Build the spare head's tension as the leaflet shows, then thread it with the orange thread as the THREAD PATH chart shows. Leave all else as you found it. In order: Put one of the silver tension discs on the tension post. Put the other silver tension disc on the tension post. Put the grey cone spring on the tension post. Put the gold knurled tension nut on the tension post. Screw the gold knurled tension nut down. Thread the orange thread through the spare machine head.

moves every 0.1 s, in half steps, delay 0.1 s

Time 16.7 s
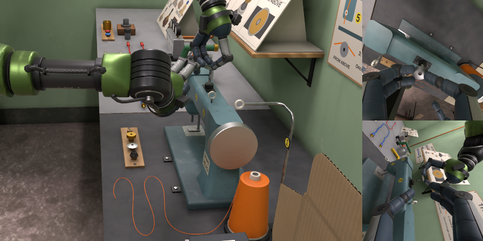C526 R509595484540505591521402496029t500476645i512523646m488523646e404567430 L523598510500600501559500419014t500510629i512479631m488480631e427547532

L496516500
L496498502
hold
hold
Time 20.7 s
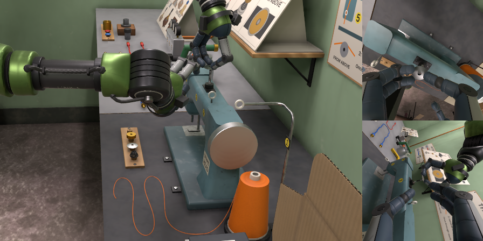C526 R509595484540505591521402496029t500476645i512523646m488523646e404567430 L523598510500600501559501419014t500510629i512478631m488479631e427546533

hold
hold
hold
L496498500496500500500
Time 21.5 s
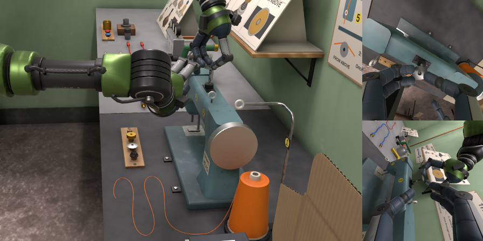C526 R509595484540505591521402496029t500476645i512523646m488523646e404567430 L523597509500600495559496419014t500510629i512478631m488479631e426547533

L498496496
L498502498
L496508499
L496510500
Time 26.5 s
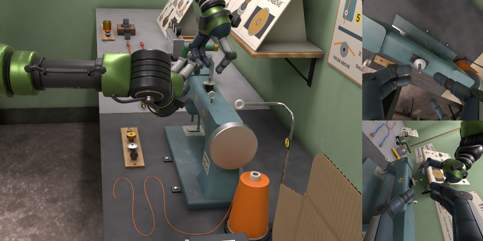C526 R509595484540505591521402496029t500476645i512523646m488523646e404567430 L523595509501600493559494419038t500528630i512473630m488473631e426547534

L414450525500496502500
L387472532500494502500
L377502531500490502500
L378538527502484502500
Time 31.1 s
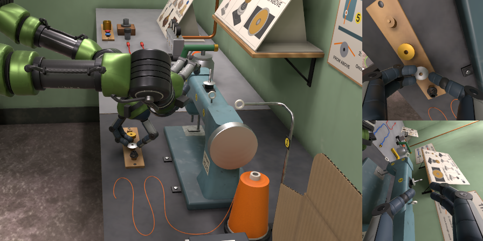C526 R509595484540505591521402496029t500476645i512523646m488523646e404567430 L476657516500600500592500461017t500517630i512483630m488483630e380568536

Lt500495500i500505500m500505500
Lt500495500i500505500m500505500
Lt500500499i500505500m500505500
Li500505500m500505500
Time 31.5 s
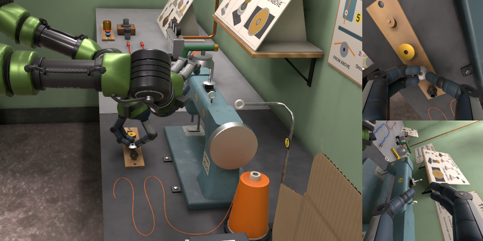C526 R509595484540505591521402496029t500476645i512523646m488523646e404567430 L476657516500600500592500461007t500513630i512490630m488490630e381568536

Li500499500m500505500
Lm500504500
Li500500501m500499500
Lt500497499i500503500m500500499
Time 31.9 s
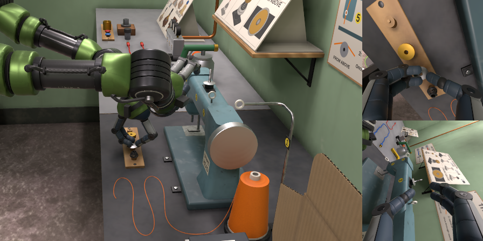C526 R509595484540505591521402496029t500476645i512523646m488523646e404567430 L476657516500600500592500461006t500515629i512489630m488493630e380568536

Lt500495498i500505499m500501499
Lt500495497i500504498m500503498
Lt500496498i500504498m500503499
Lt500497499
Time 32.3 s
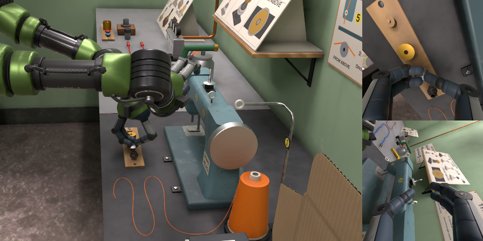C526 R509595484540505591521402496029t500476645i512523646m488523646e404567430 L476657516500600500592500461000t500509626i512495629m488495628e380568536

Lt500499503i500502502m500501502
Lt500499503
Lt500498503
Lt500501501
Lt500499499i500502499m500503499
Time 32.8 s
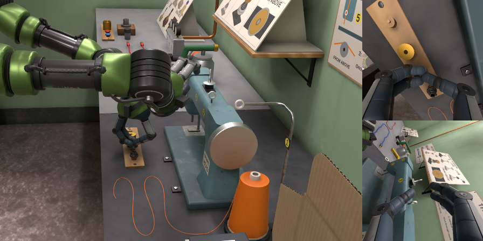C526 R509595484540505591521402496029t500476645i512523646m488523646e404567430 L476657516500600500592500461000t500507629i512496631m488496631e380568536

Lt500497498i500504498m500504498
Lt500496498m500504498
Lt500498499i500502499m500502499
Lt500500501i500500499m500499500
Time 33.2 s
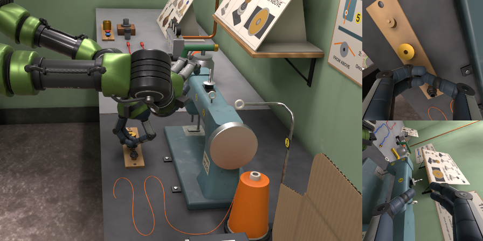C526 R509595484540505591521402496029t500476645i512523646m488523646e404567430 L476657516500600500592500461000t500506628i512498630m488497630e380568536

Lt500505502i500494501m500494501
Lt500514502i500485501m500485501
Lt500518501i500480500m500482500
Lt500517501i500483500m500483500
Lt500509500i500489500m500486500
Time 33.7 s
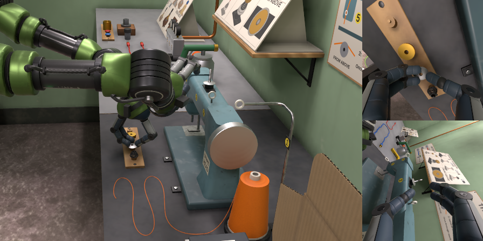C526 R509595484540505591521402496029t500476645i512523646m488523646e404567430 L476657516500600500592500461021t500520629i512482630m488483630e380568536

Li500495500m500494500
hold
hold
Lm500501500
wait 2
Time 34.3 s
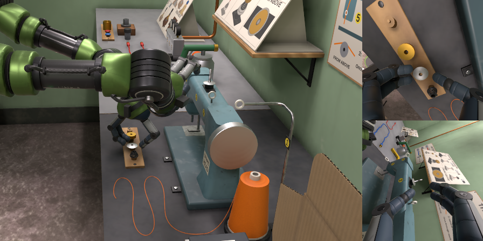C526 R509595484540505591521402496029t500476645i512523646m488523646e404567430 L476657516500600500592500461035t500526630i512475631m488475630e380568536

L496502499
L494504499
hold
hold
hold
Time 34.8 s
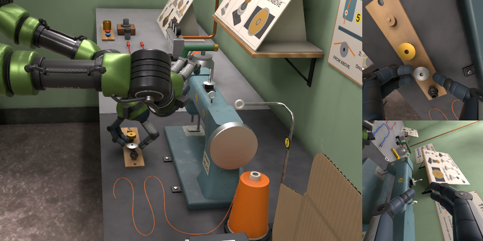C526 R509595484540505591521402496029t500476645i512523646m488523646e404567430 L475658516500600500592500461034t500526630i512475631m488475630e380568536

Lt500496500i500504500m500504500
Lt500495500i500505500m500505500
Lt500495500i500505500
Lt500495500i500505500m500505500
Lt500495500i500505500m500505500
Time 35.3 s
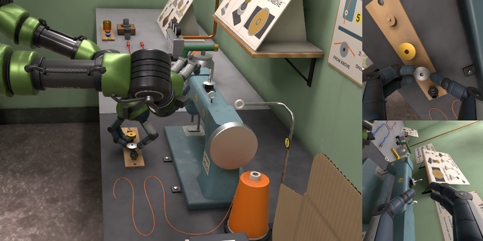C526 R509595484540505591521402496029t500476645i512523646m488523646e404567430 L475658516500600500592500461024t500521629i512480631m488480630e380568536

Lt500495500i500505500m500505500
Lt500495500i500505500m500505500
Lt500499500i500501500m500501500
Lt500499499i500501499m500501499
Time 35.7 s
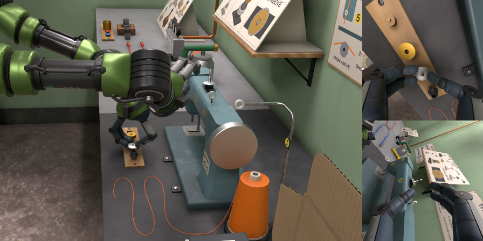C526 R509595484540505591521402496029t500476645i512523646m488523646e404567430 L475658516500600500592500461015t500516629i512484631m488484631e380568536

Lt500498498i500502498
Lm500501499
Lt500497499i500503499m500503499
hold
hold
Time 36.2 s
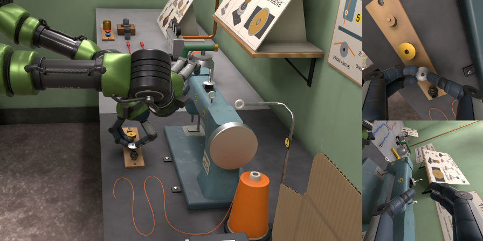C526 R509595484540505591521402496029t500476645i512523646m488523646e404567430 L475658516500600500592500461015t500516629i512484630m488484630e380568536

L498490500
L498476500
L500442500500506500500
L500410500500514500500
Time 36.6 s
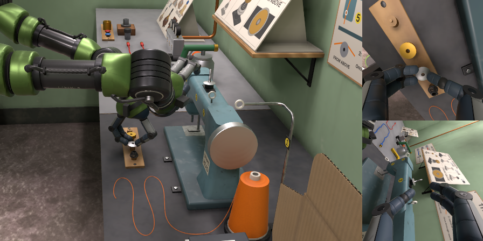C526 R509595484540505591521402496029t500476645i512523646m488523646e404567430 L475654516500600500592500460015t500516629i512484630m488484630e379569536

L502384502500522500500
L504372503500526500500
L516366502500528500500
L527366503500528500500
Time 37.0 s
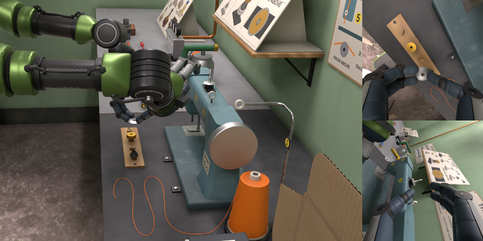C526 R509595484540505591521402496029t500476645i512523646m488523646e404567430 L476633516500600500585500448014t500516629i512485630m488485630e376569537

L538370501500526500500
L550374500500526502500
L558378499500524502500
L566380498500524502500
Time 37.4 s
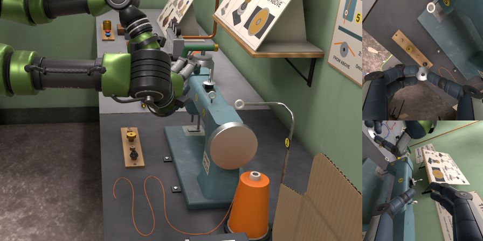C526 R509595484540505591521402496029t500476645i512523646m488523646e404567430 L484611516500600500576500435014t500516629i512485630m488485630e386567536

L572386497500522500500
L576394495500522500500
L581412488500522500500
L586432477500520500500
